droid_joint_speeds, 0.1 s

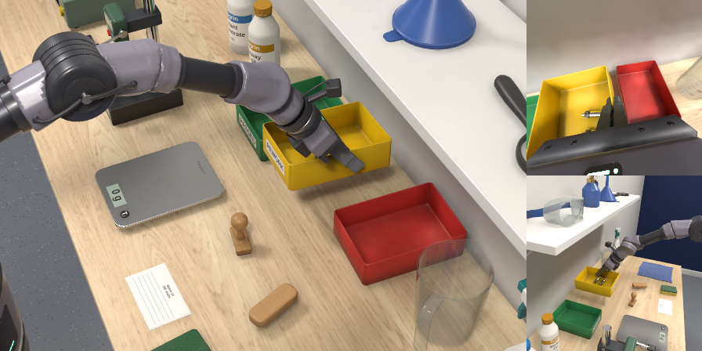R joints -48 67 54 -29 27 15, 578 549 134, 51 34 -79, 66 -74 11, 3. Torso joints 272. Camera 866 -547 1231, -28 65 -71, 93 36 -3

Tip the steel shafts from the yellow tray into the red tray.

[0.17, -0.09, -0.19, -0.15, 0.53, -0.99, 1.00, 0.000]
